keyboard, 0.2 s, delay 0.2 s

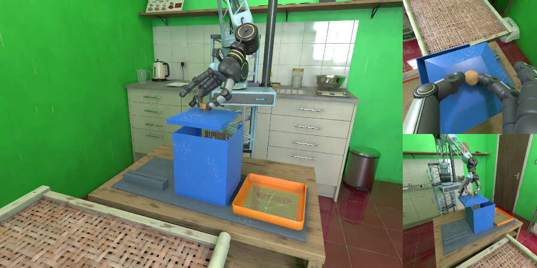R 18 167 811, -52 74 -42, -67 -5 74, 23, tips 0 -21 175, 30 95 176, 0 26 177, -30 95 177. Camera 470, 0 33 95, 100 0 0

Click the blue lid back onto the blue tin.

> d5 f1 s14 x14
